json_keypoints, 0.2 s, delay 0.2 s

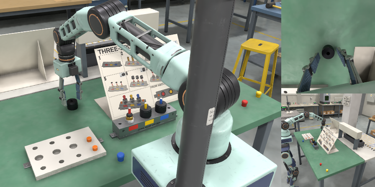R 688 125 51, 0 0 -100, 25 -97 0, 64. Base. Camera -368 431 695, 73 -46 -50, -52 -86 2
{"arm": {"points": [687.9, 125.4, 170.5, 677.4, 165.8, 50.5, 698.7, 84.9, 50.6]}, "base": [0.0, 0.0, 0.000]}

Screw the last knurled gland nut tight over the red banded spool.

{"arm": {"points": [687.9, 125.5, 155.8, 677.8, 166.1, 35.8, 699.1, 85.2, 35.8]}, "base": [0.1, -0.2, 0.000]}
